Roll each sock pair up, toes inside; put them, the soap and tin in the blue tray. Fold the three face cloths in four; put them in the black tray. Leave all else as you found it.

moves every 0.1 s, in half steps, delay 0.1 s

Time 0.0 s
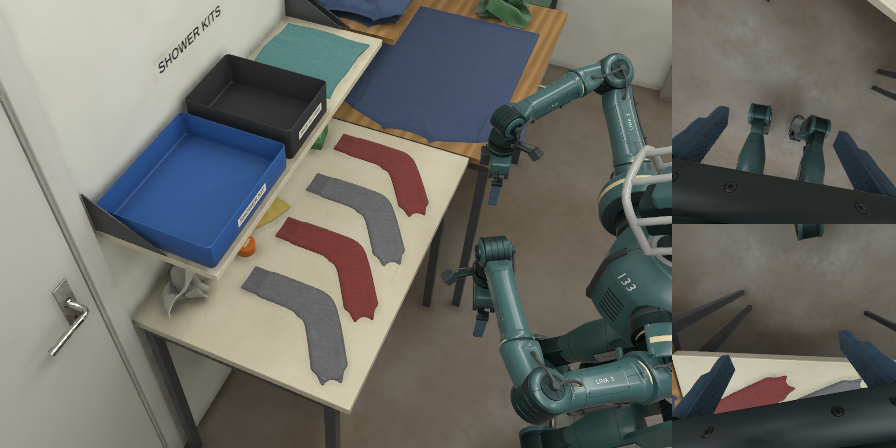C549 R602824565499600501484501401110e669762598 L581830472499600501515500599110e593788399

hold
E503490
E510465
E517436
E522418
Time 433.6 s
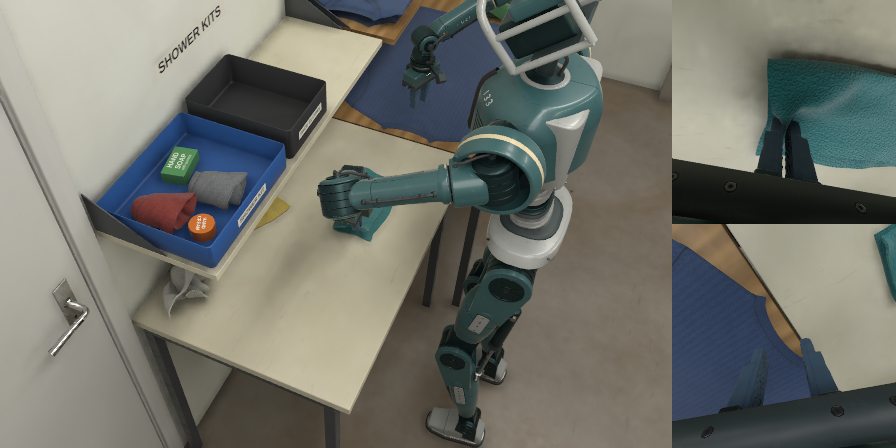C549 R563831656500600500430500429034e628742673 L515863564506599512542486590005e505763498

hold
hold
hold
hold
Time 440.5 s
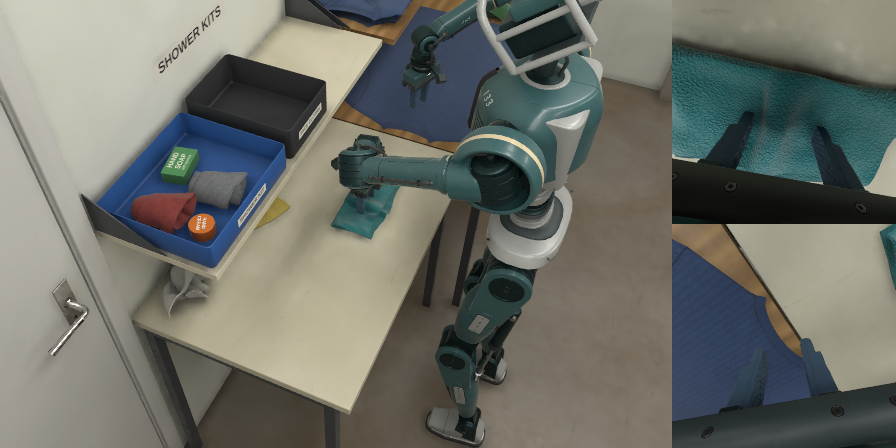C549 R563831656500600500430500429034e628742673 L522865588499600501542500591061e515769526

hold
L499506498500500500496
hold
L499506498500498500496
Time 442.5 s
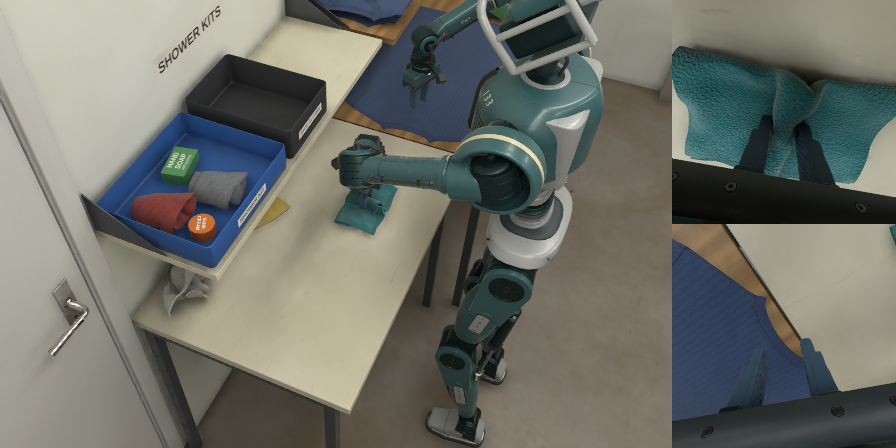C549 R563831656500600500430500429034e628742673 L522865588500600500542500591026e515769526

hold
L501506497498500501496
hold
L499508498499500498496
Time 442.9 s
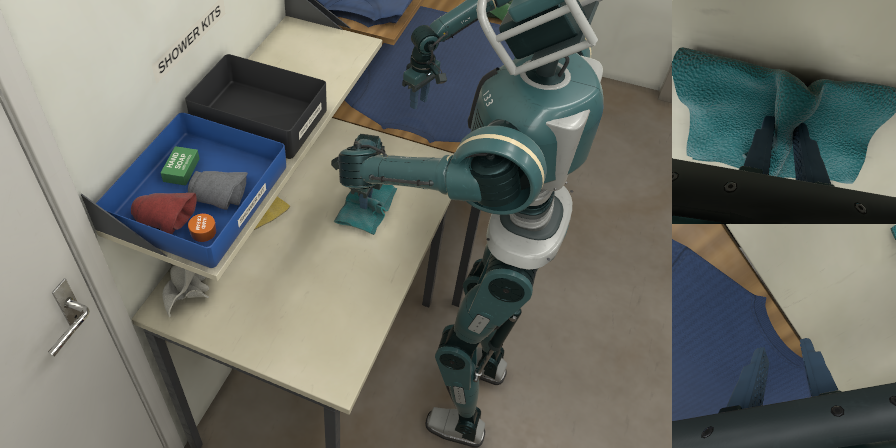C549 R563831656500600500430500429034e628742673 L522865588499600500542500591020e515769526

hold
L500506496500498500496
hold
L498508496498500501496
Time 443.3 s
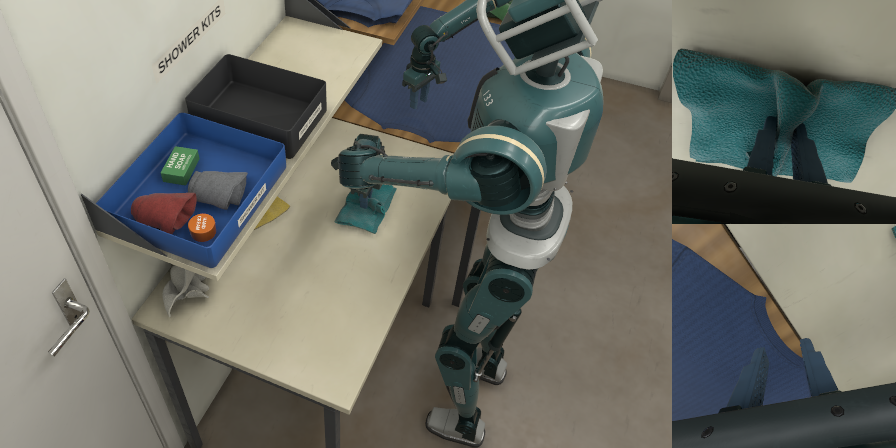C549 R563831656500600500430500429034e628742673 L522865588499600501542500591016e515769526

hold
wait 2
L501506497500500500496
hold
L499508498499500498505
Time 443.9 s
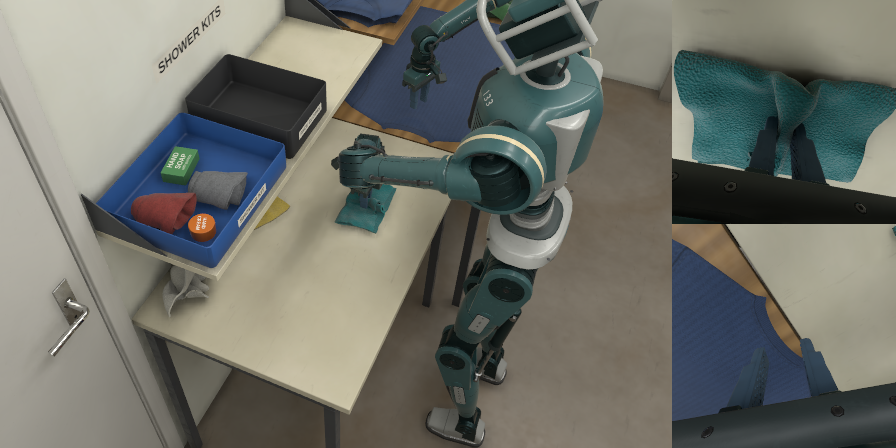C549 R563831656500600500430500429034e628742673 L522865588499600500542500591015e515769526

hold
L501506497
hold
hold
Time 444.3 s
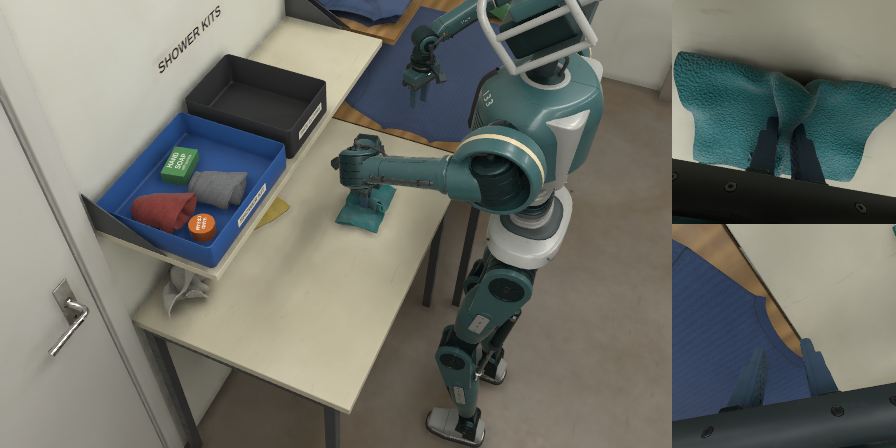C549 R563831656500600500430500429034e628742673 L522865588500600500542500591014e515769526

L501494497
L501486497
L503474496500500500505
L503462496
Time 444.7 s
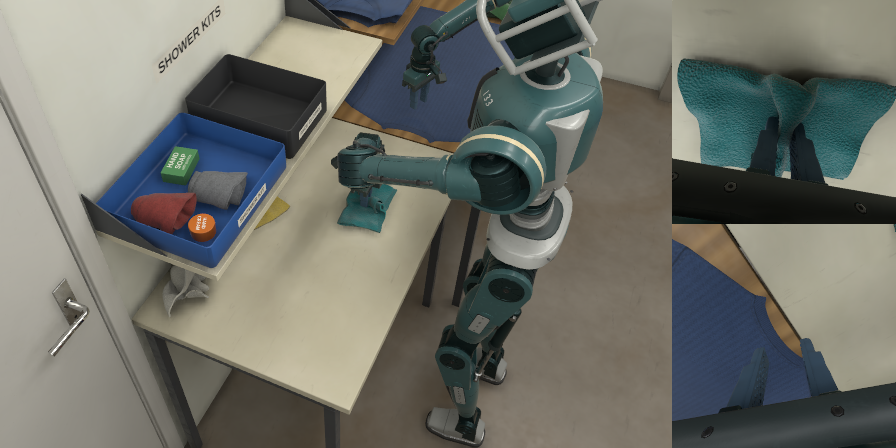C549 R563831656500600500430500429034e628742673 L522864588500600500542500591013e514768526

L503454496
L505454496
L505454493
L506454495
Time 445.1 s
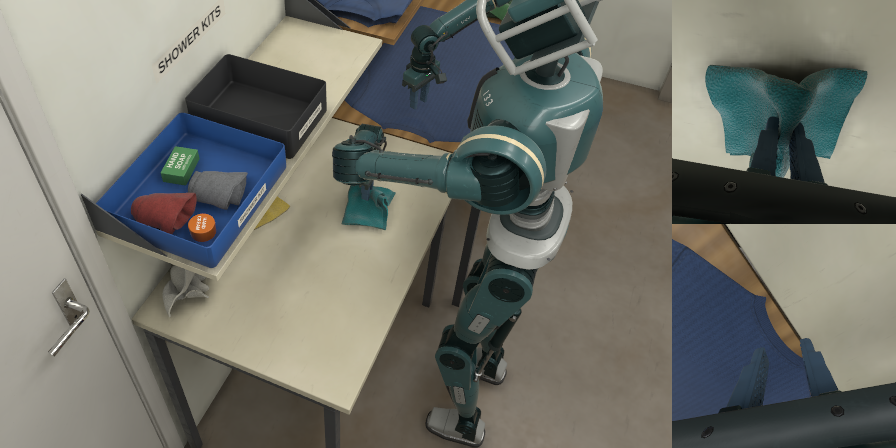C549 R563831656500600500430500429034e628742673 L523856587500600500542500591013e511762524

L505456493
L507456492
L507456492
L507456492
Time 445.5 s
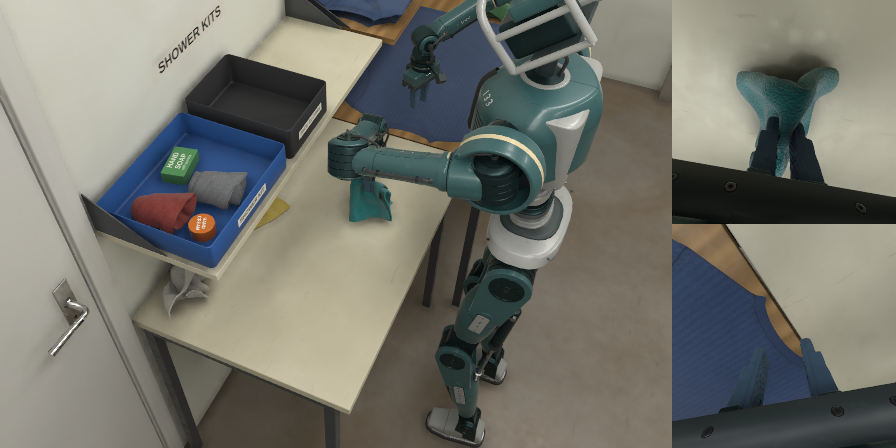C549 R563831656500600500430500429034e628742673 L524845586500600500542500591013e509756521

L505456493
L506456495
L506464495
L505474496
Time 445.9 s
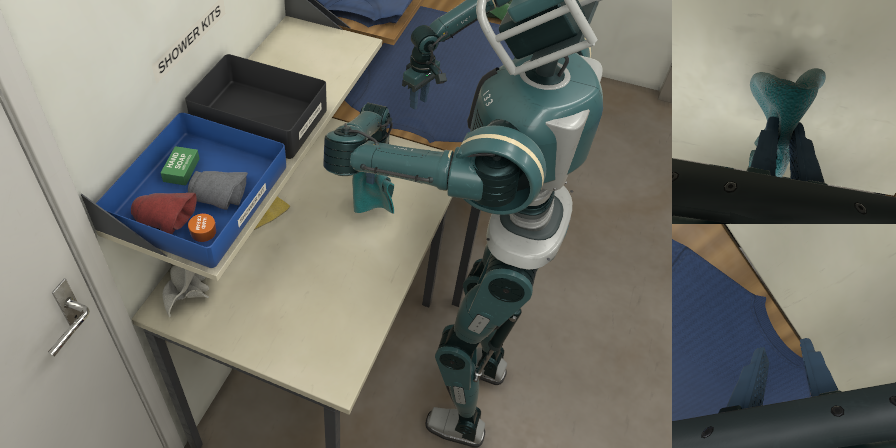C549 R563831656500600500430500429034e628742673 L526836584500600500542500591013e507750519

L501488497
hold
hold
hold
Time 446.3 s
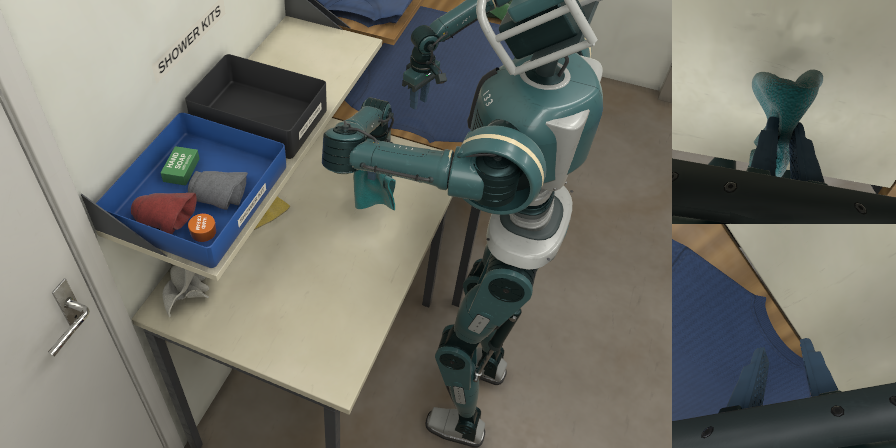C549 R563831656500600500430500429034e628742673 L526832584500600500542500591013e506748518

hold
hold
hold
hold
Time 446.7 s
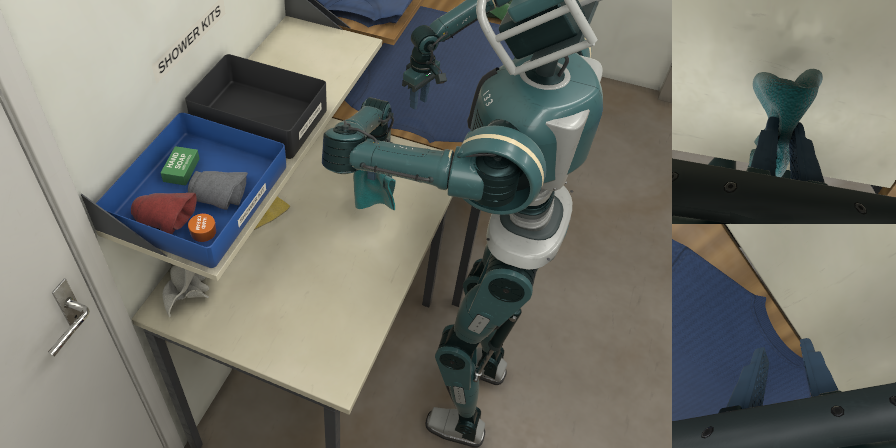C549 R563831656500600500430500429034e628742673 L526832584500600500542500591013e506748518

hold
hold
hold
L501482497501498502500
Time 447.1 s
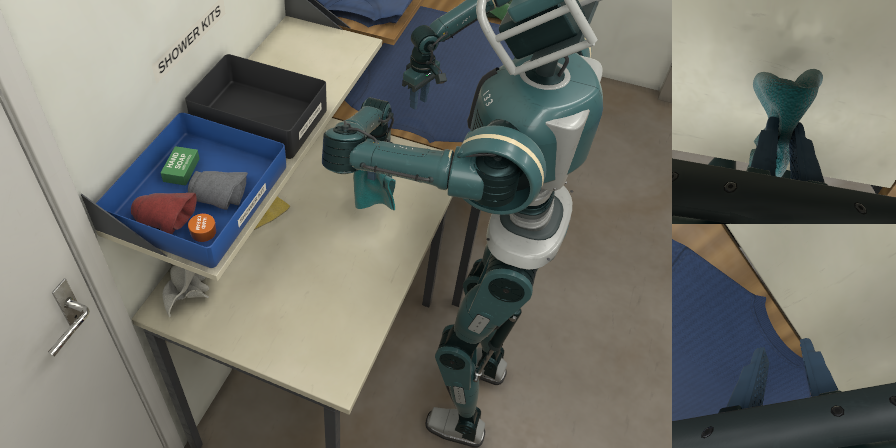C549 R563831656500600500430500429034e628742673 L526832584500600500542500591013e506748518

L500462496
L499438494502500504500
L500422491503500505500
L502414490503500507500
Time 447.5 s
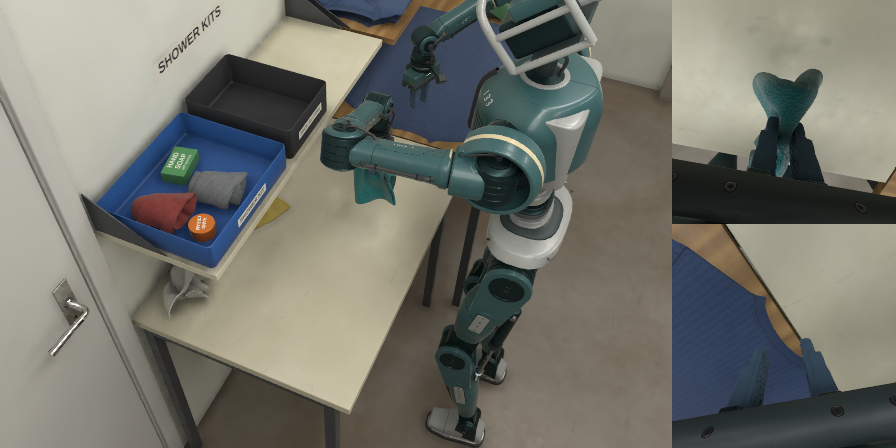C549 R563831656500600500430500429034e628742673 L526827583499600501542500591013e506743516

L502414490502500508500
L502416490501500506500e502440481
L500416491503500505500
L497414490503500507500
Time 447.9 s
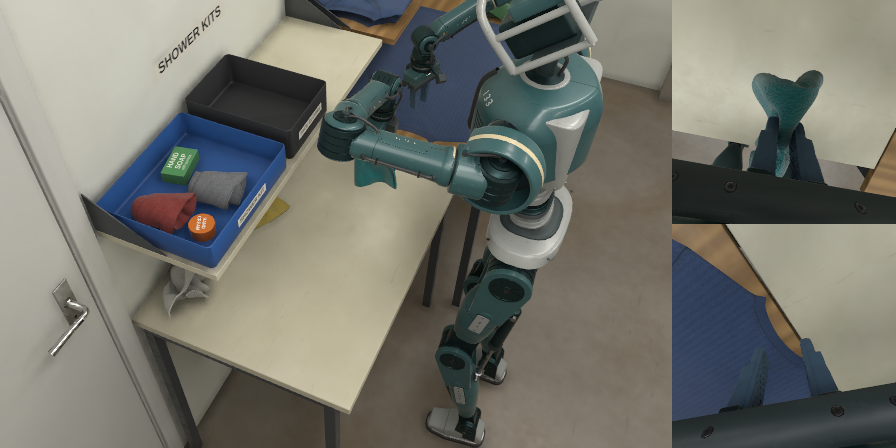C549 R563831656500600500430500429034e628742673 L527807581492600503542500591013e505731512

L497414490503500507500
L496414491504500509500
L492416493505500511500
L488416493506500513500
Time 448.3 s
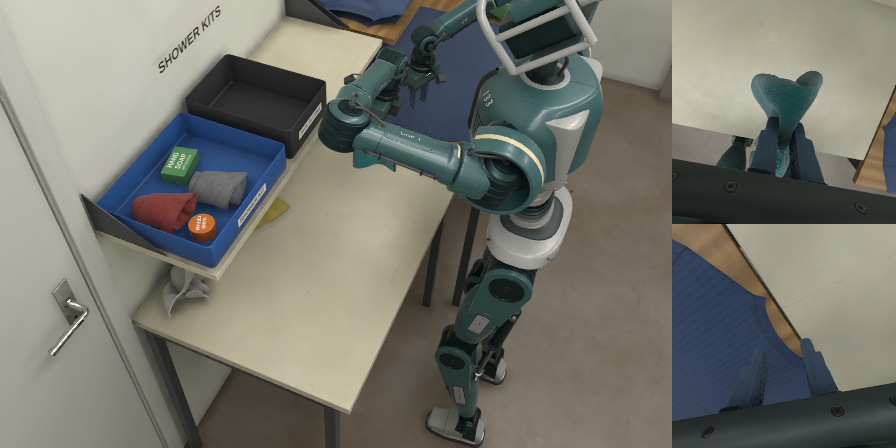C549 R563831656500600500430500429034e628742673 L527790579488599506542500591013e507721506

L486414493506500513500
L484414494504500513500e516450479
L484414494504500513500e519452480
L484414494507500514500e518458478
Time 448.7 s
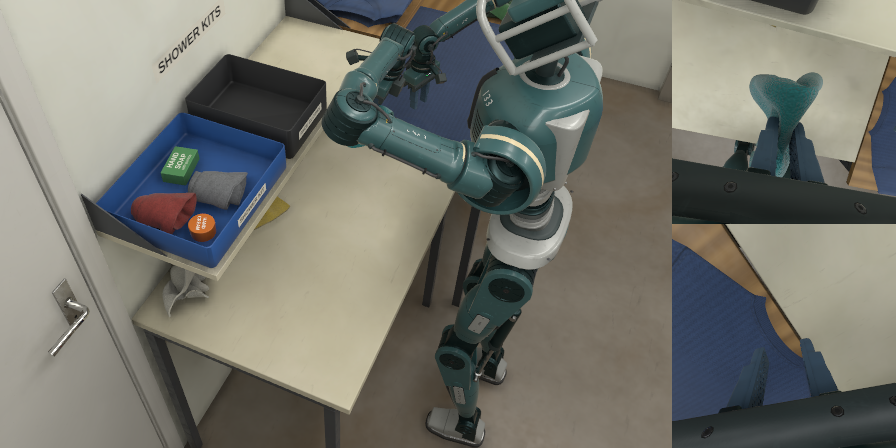C549 R563831656500600500430500429034e628742673 L524770577477597510542500591013e509711501

L482416495507500514500e518462478
L481414493507498514500
L480416496507500514500
L471418500507500514500
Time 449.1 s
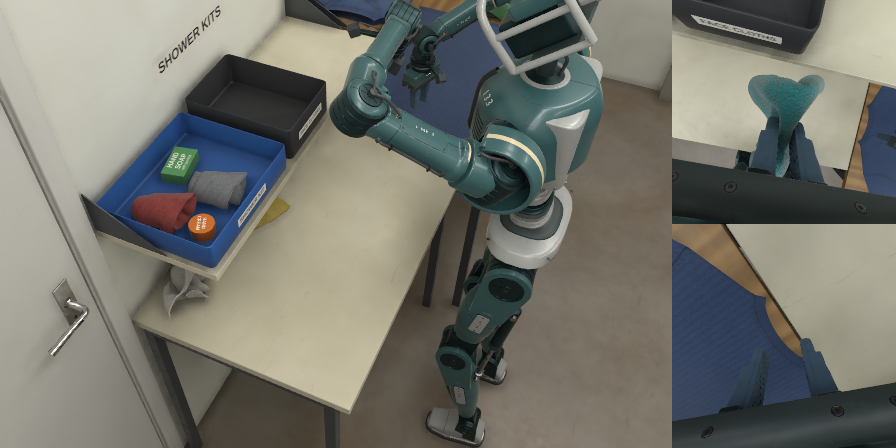C549 R563831656500600500430500429034e628742673 L521754576469594514542500591013e513702497

L460424504506500513500
L444434509505500511500
L432448515503500507500
L425458518503500507500
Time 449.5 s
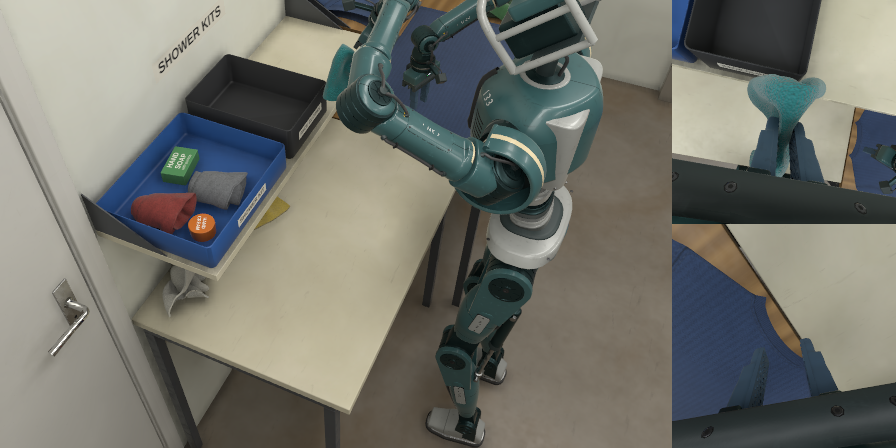C549 R563831656500600500430500429034e628742673 L512735576459589519542500591013e516698494

L424464521503500507500
L423472524e501500517
L422484526
L421498529501500497500
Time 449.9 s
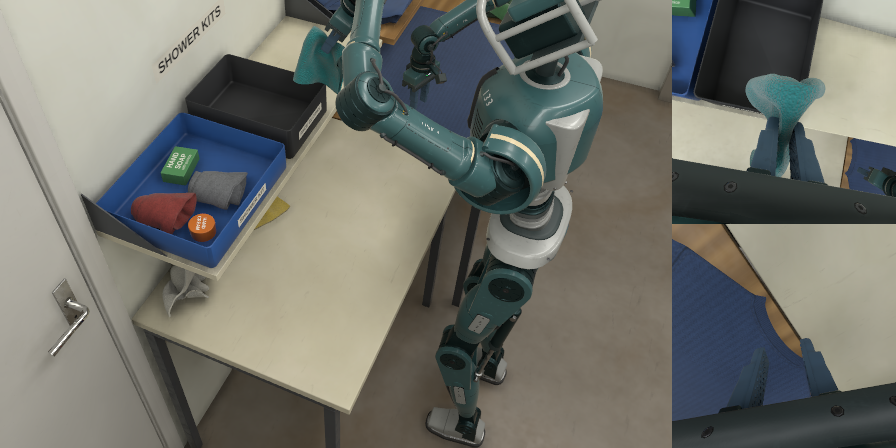C549 R563831656500600500430500429034e628742673 L496727580456588520542500591013e516699497

L422512531501500493500
L424520532503500492500
L431528531502500490500
L451550523499500483500
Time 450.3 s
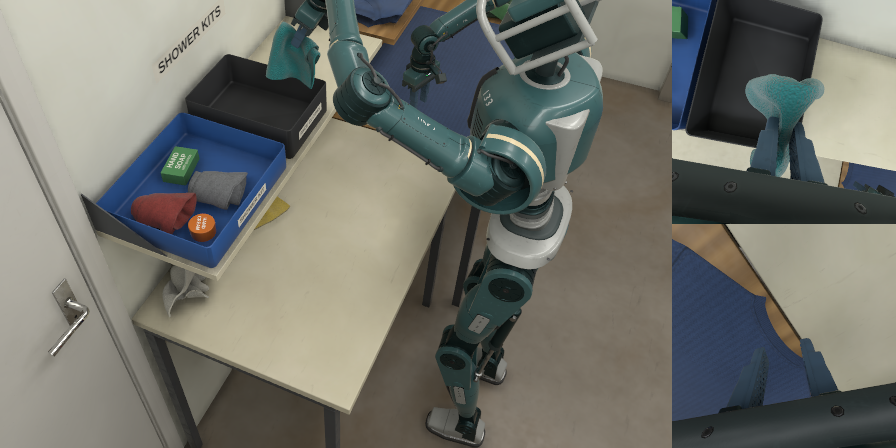C549 R563831656500600500430500429034e628742673 L479729586460590520542498591013e514703505

L470568516495502476500
L485566510494502478500
L492548506497500484500
L499524503498500492500
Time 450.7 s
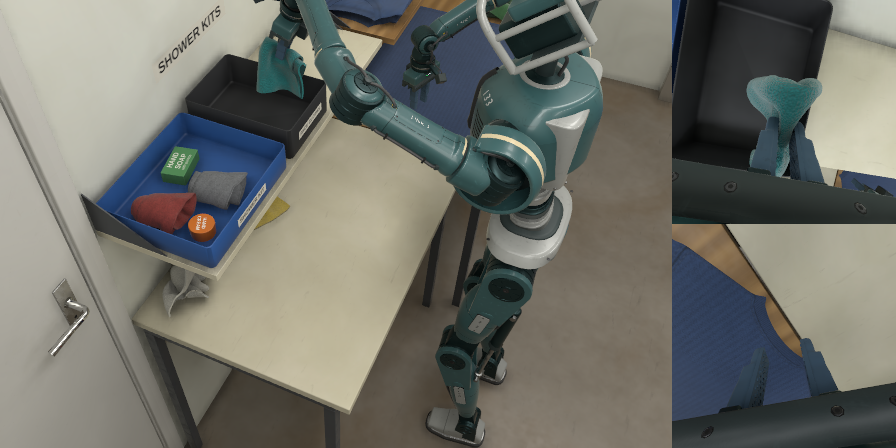C549 R563831656500600500430500429034e628742673 L471741590474595518542494591013e512711514

hold
L500500500502500499500
L500500500
hold
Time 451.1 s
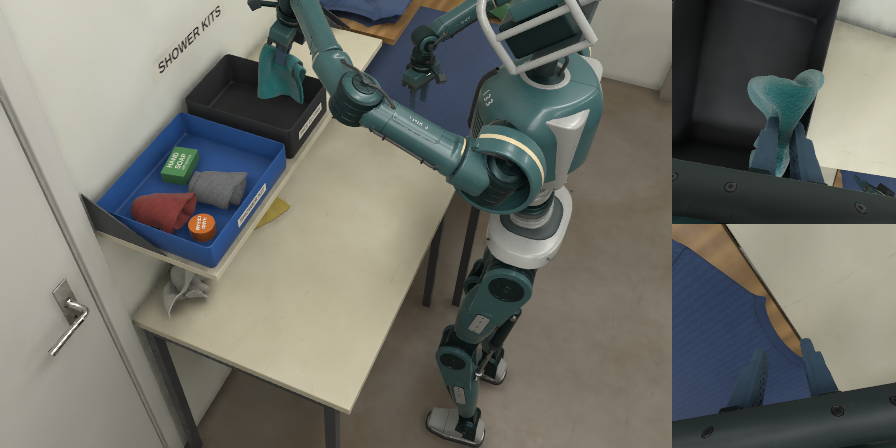C549 R563831656500600500430500429034e628742673 L471744590478596517542494591013e512712515

hold
hold
hold
hold
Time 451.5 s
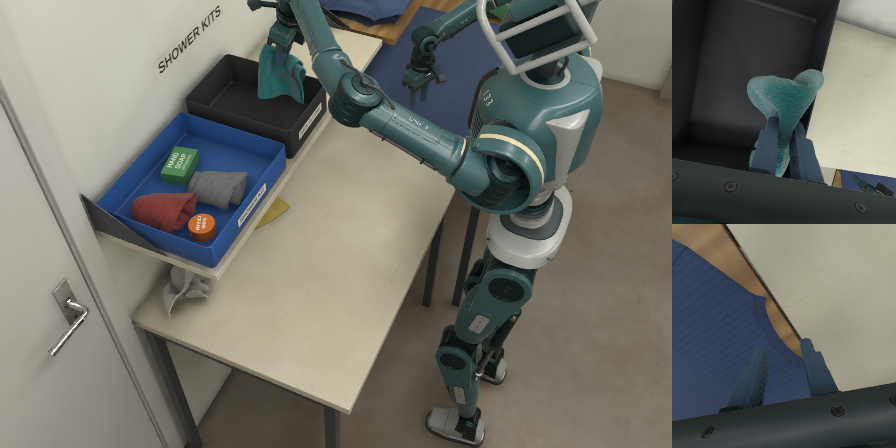C549 R563831656500600500430500429034e628742673 L471744590478596518542493591013e512712515

hold
hold
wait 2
L500502500505500496500
L500506500509500491500
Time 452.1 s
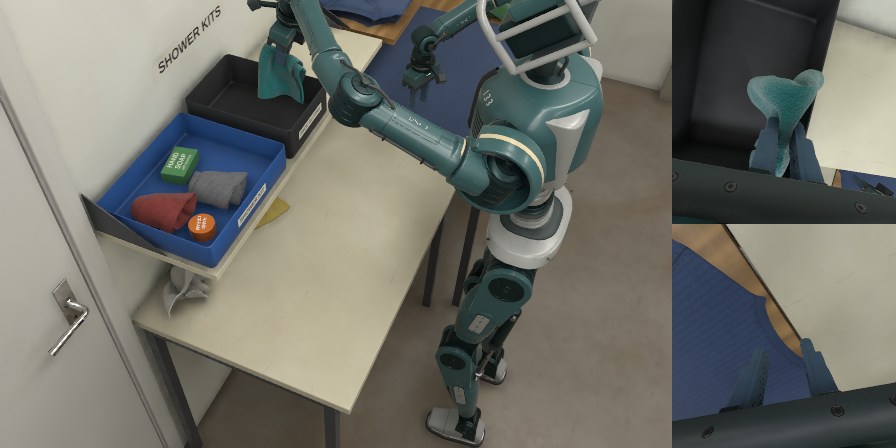C549 R563831656500600500430500429034e628742673 L471744590478596518542493591013e512712515

L499510498515502484500
L499512498519504480500
L499514498520504477500
L502514499521502479500
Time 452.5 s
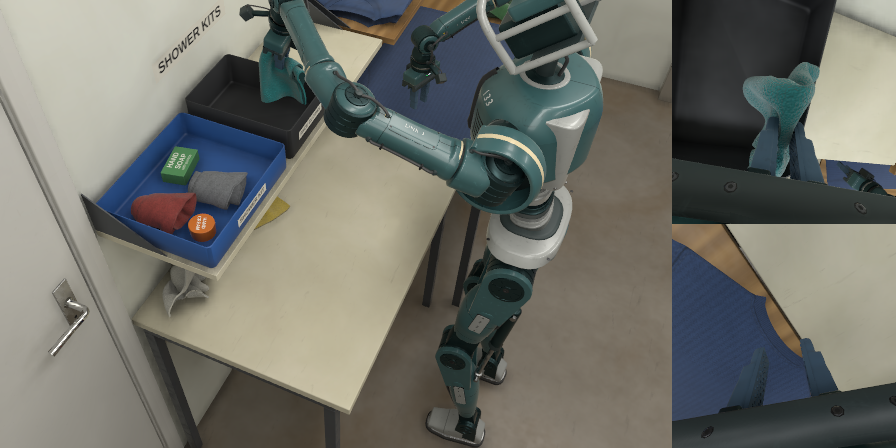C549 R563831656500600500430500429034e628742673 L471746590490595529541478588012e509716511

L501514497521502479500
L500514496521502479500
L499518494519504480500
L498522492518504482500
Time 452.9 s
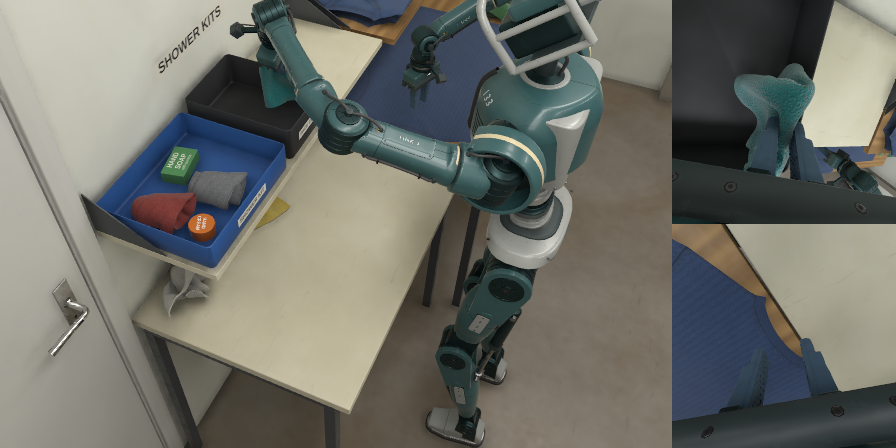C549 R563831656500600500430500429034e628742673 L471749589505590543538459583012e506722506

L497524490517504485500
L497522488515502486500
L496522487514502487500
L496522487513504489500
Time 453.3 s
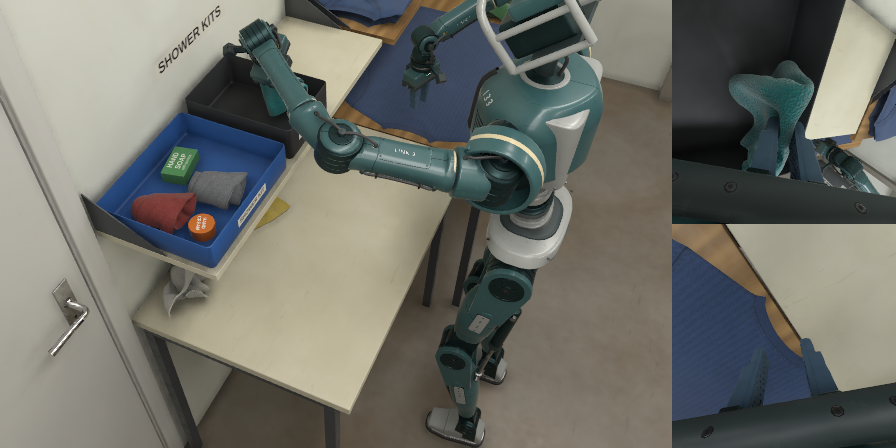C549 R563831656500600500430500429034e628742673 L470754587515584553535445576012e504729500

L495522485507504492500
L494522483504502494500
L494522483503502496500
L494520483503502496500
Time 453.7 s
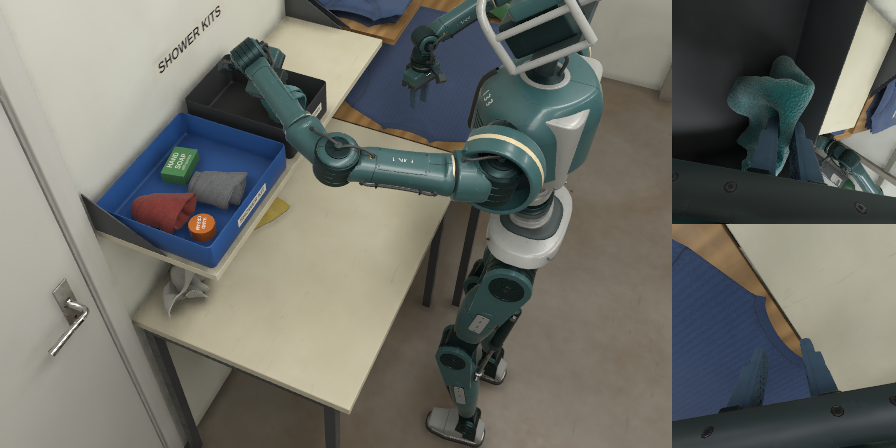C549 R563831656500600500430500429034e628742673 L469759584521580556533440573012e502734496

L493516486
L495512489501500497500
L497506495
hold
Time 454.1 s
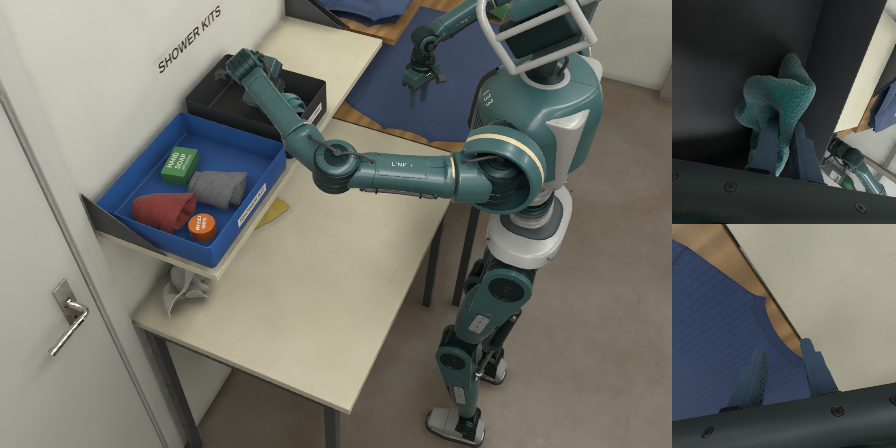C549 R563831656500600500430500429034e628742673 L468762581522579557533439572012e502736494

hold
L499502498
L497506495496500502500
L496508491495502503500
L496508491492502502500
